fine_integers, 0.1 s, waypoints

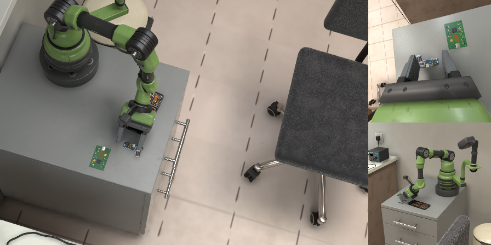R 329 38 36, 52 -55 -65, -72 -69 0, 52. Camera 876 -279 1709, -29 27 -92, 49 87 10
32894,3760,3596,23792,-10211,10931,5172

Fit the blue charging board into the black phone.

32895,3760,3396,23797,-10263,10926,3272
